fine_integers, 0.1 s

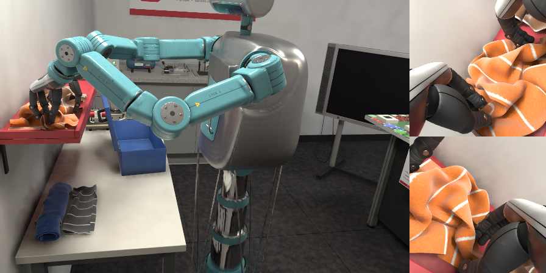R 588 26 408, 0 0 -100, 99 -13 0, 35, tips 15 22 125, 21 71 125, 4 73 125. L 615 171 428, 3 -1 -100, -88 47 -3, 0, tips 15 -37 125, 22 -52 126, 4 -53 126. Base. Camera 405 1156 768, -21 -90 -37, -98 20 6
58805,2641,40793,-23579,-20757,4,3537,1523,2168,12457,2073,7150,12523,434,7261,12497,61499,17050,42769,-16050,26789,-437,16,1508,-3720,12522,2231,-5176,12612,368,-5296,12592,0,0,0

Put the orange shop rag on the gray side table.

58798,2650,40778,-23576,-20758,10,2752,1523,2656,12457,2074,6720,12524,434,6868,12497,61497,17055,42759,-16046,26793,-436,18,1850,-6727,11234,1866,-3134,11662,468,-4232,12008,-3,0,0
